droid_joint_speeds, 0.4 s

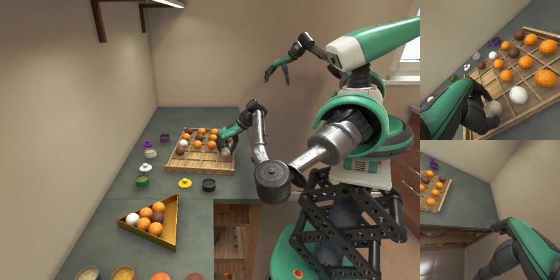R joints 122 70 -73 129 -93 95 -122, 421 -209 251, 0 0 -100, 100 0 0, 96, tips 15 -12 123, 21 106 124, 4 106 125, -13 107 122, -28 104 102. L joints 57 60 -46 133 38 -104 80, 468 231 50, 3 1 -100, -88 -47 -4, 20, tips 15 -22 124, 15 -70 125, 6 -44 72, -10 -40 64, -21 -39 57. Torso joints 204. Camera 70 963 544, 48 -74 -47, -84 -54 -1

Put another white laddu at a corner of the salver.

[0.00, 0.00, 0.00, 0.00, 0.00, 0.00, 0.01, 0.00, 0.000, 0.000, 0.000, 0.000, 0.000, 0.000, 0.000, 0.000, 0.000, 0.000, 0.000, 0.000, 0.000, 0.000, 0.000, -0.03, 0.45, 0.42, 0.06, 0.46, 0.13, -0.19, 0.96, 0.000, -0.002, 0.000, 0.000, 0.004, 0.000, 0.000, 0.000, -0.010, 0.000, -0.001, -0.006, -0.001, -0.003, -0.004, 0.000]
